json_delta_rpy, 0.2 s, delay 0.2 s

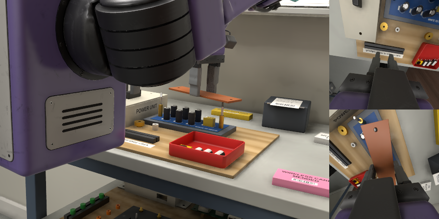R 582 -16 115, 0 0 -100, 98 -19 0, 53. L 417 94 124, 0 1 -100, 10 -99 -1, 25. Base. Camera -258 -519 288, 78 58 -23, 61 -79 5

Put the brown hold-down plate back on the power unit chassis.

{"right": {"position": {"x": 0.2, "y": 5.7, "z": -3.7}, "rotation": {"roll": 0.0, "pitch": 0.1, "yaw": 3.0}, "grip": 0.51}}
